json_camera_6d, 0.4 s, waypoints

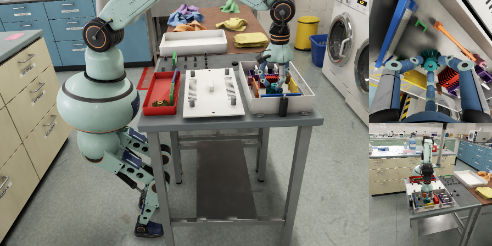R 318 -138 1038, 7 84 54, -10 -54 84, 35, tips 0 -26 146, 22 13 147, -22 13 147. Base. Camera 513, -7 -84 -54
{"arm": {"position": [0.318, -0.138, 1.038], "rotation": [-0.993, 0.112, -0.044, -0.098, -0.536, 0.838], "gripper": 0.035, "thumb": [0.000, -0.026, 0.146], "index": [0.022, 0.013, 0.147], "middle": [-0.022, 0.013, 0.147]}, "base": [0.000, 0.000, 0.000]}

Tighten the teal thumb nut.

{"arm": {"position": [0.319, -0.138, 1.038], "rotation": [-0.530, 0.490, -0.692, -0.845, -0.234, 0.481], "gripper": 0.025, "thumb": [0.000, -0.022, 0.146], "index": [0.018, 0.010, 0.147], "middle": [-0.017, 0.010, 0.147]}, "base": [0.000, 0.000, 0.000]}
